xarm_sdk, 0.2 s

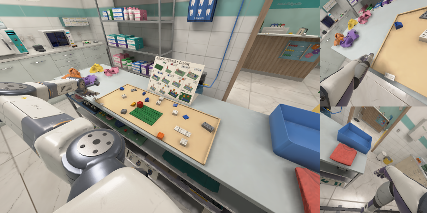R 350 -486 308, 0 0 -100, 100 0 0, 96, tips 15 -12 123, 21 106 124, 4 106 125, -13 107 122, -28 104 102. L 120 872 29, 0 -11 -99, -29 -95 10, 29, tips 55 -104 74, 26 -143 97, 4 -152 104, -17 -145 98, -40 -123 85. Base. Head 52 39. Camera 102 67 519, 48 61 -63, 78 -62 0
right.set_servo_cartesian([350.3, -486.1, 307.6, 179.9, -0.1, 90.1])
right.set_gripper_position(850)
right.move_thumb(14.9, -12.0, 123.1)
right.move_index(21.1, 105.6, 124.2)
right.move_middle(3.9, 106.3, 125.3)
right.move_ring(-12.6, 106.7, 121.6)
right.move_little(-28.1, 104.4, 102.2)
left.set_servo_cartesian([120.5, 872.3, 29.2, 174.0, -1.7, -16.8])
left.set_gripper_position(253)
left.move_thumb(55.2, -103.9, 74.3)
left.move_index(26.3, -143.2, 96.9)
left.move_middle(4.2, -151.8, 103.7)
left.move_ring(-17.4, -144.9, 97.7)
left.move_little(-40.0, -122.8, 84.9)
base.move(0.0, 0.0, 0.0)
head.move(51.6, 39.1)

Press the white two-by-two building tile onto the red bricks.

right.set_servo_cartesian([350.9, -485.8, 307.5, 180.0, -0.1, 90.0])
left.set_servo_cartesian([128.5, 908.3, 45.2, 176.6, 4.3, -22.7])
left.set_gripper_position(256)
left.move_thumb(55.2, -103.8, 74.4)
left.move_index(26.5, -143.3, 97.7)
left.move_middle(4.2, -153.8, 101.7)
left.move_ring(-17.3, -144.9, 97.7)
base.move(0.0, -0.2, 0.0)
